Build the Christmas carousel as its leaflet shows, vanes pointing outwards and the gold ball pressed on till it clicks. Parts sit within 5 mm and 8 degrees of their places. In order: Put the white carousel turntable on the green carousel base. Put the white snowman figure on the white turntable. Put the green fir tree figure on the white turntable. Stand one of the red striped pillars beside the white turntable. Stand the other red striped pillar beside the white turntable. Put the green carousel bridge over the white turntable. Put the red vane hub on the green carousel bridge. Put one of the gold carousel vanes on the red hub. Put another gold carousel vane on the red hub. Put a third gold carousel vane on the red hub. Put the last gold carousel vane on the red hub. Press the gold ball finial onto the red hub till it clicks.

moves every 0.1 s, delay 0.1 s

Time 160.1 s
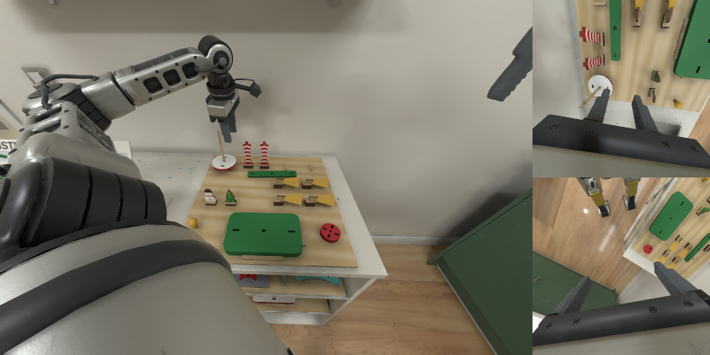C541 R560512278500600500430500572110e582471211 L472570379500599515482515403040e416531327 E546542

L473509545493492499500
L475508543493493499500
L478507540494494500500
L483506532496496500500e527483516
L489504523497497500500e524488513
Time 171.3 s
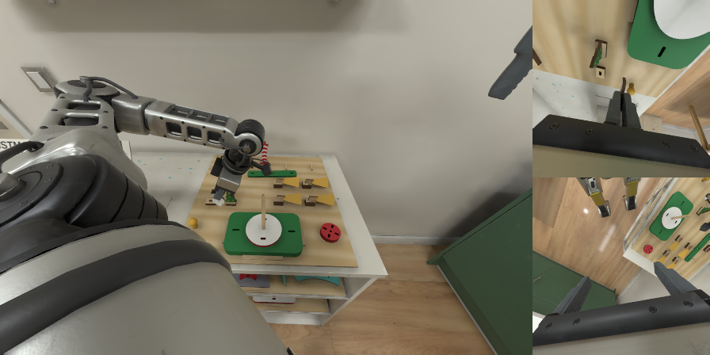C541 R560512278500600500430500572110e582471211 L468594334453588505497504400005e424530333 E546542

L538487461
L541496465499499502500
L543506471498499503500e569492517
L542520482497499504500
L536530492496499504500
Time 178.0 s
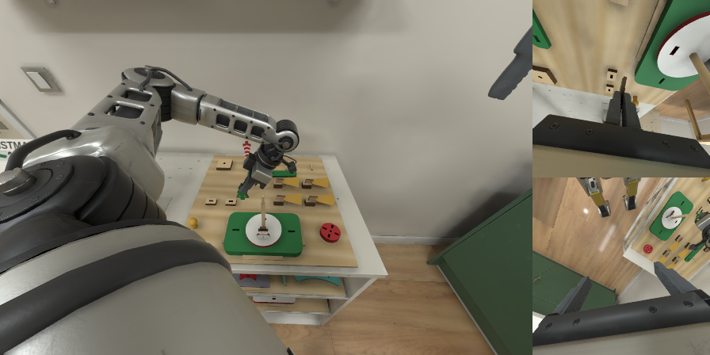C541 R559512278500600500430500572110e582471211 L486597344446584500498498400005e447528343 E546542

L531501471500500500500e537498504
L522511473501501499500
L512517482502501499500
L505516490
L501511496
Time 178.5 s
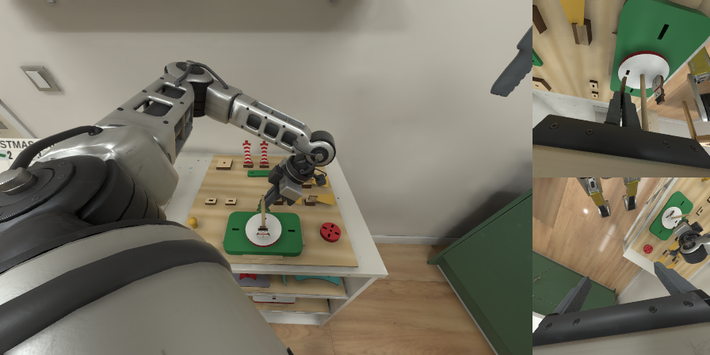C541 R560511278500600500430500572110e581471211 L500598331446584502497500400005e464527346 E546542

hold
L500501500
hold
hold
L499501500502499500500
L499503499503499500500
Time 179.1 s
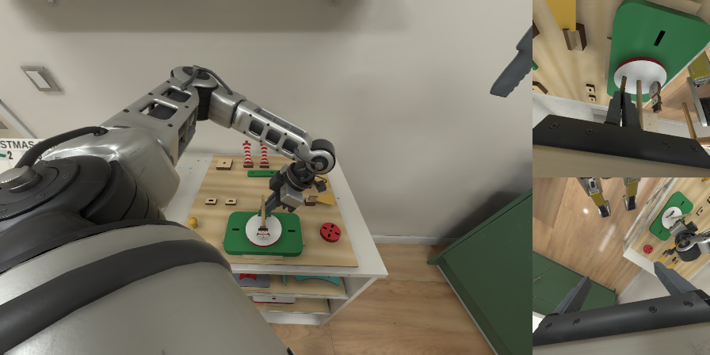C541 R559511278500600500430500572110e581471211 L501601330447585502497500400005e465529346 E546542

L499504499
L500505500
L500505500
L500505500
L500505500
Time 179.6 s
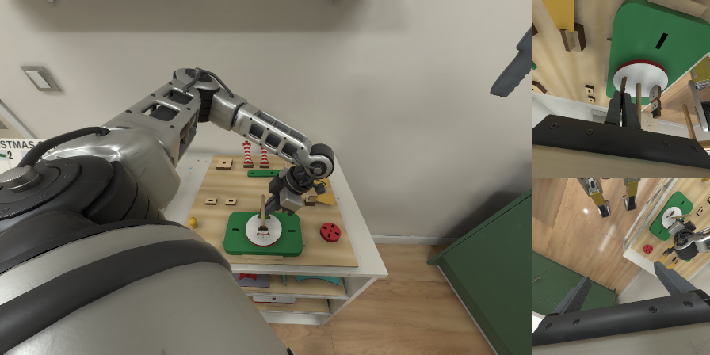C541 R560511278500600500430500572110e581471211 L500603329447584504498503400005e465530346 E546542

L500504500
L500503500
hold
L500500500
hold
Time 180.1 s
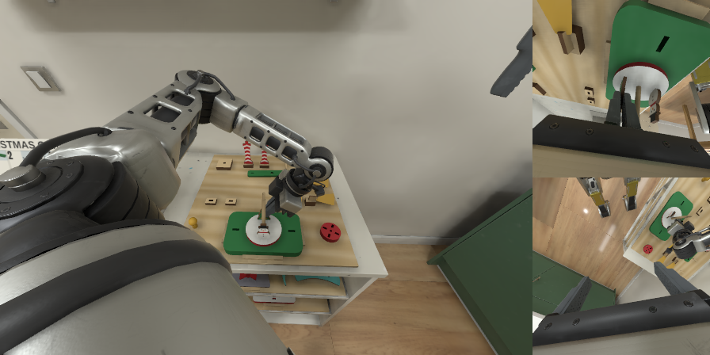C541 R560511278500600500430500572110e581471211 L500605330447584504498503400005e466530346 E546542

hold
hold
L500500500500500500515
hold
hold
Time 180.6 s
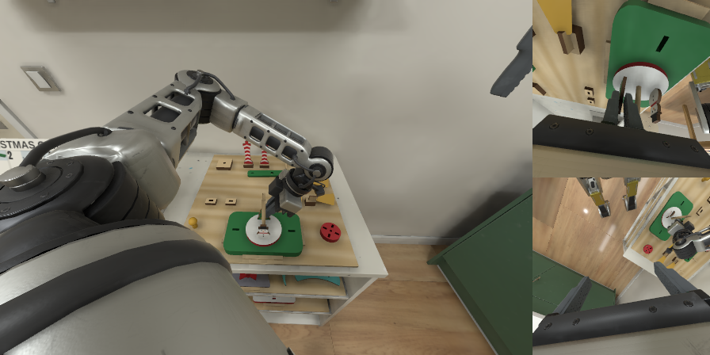C541 R560511278500600500430500572110e581471211 L500605330447585504498503400020e466530346 E546542

hold
L502497500
L507490499
L511484499
L511482499
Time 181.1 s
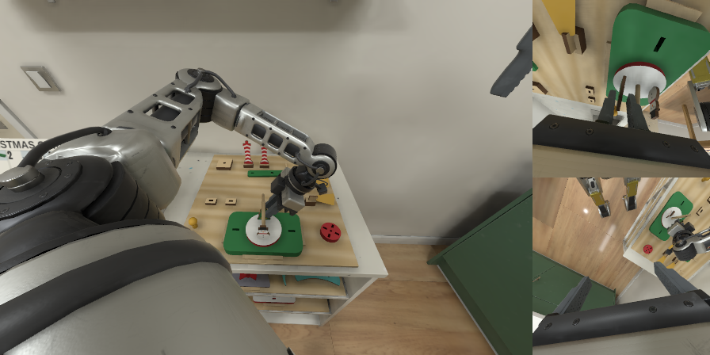C541 R560511278500600500430500572110e581471211 L502602329447585504498503400020e467530346 E546542

L508483504500500499500
L502485517500500497500
L496488530500500494500
L490490540499500492500
L487491546499500491510
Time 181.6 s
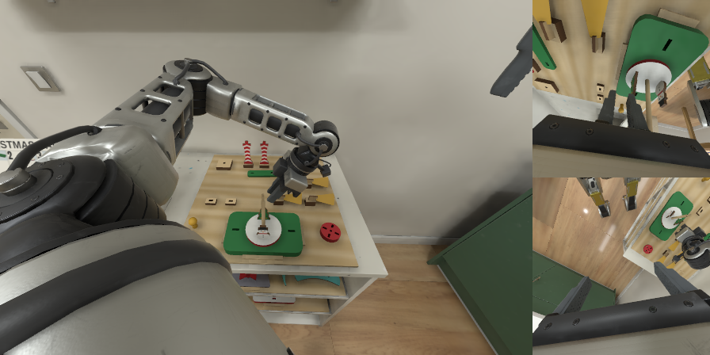C541 R560511278500600500430500572110e581471211 L504594338452588504498503400020e463526346 E546542

L485492550500500489500e464497495
L484493552500500489500e465496493
L483493553499500488500
L483494552499501488500
L483494552500501488500
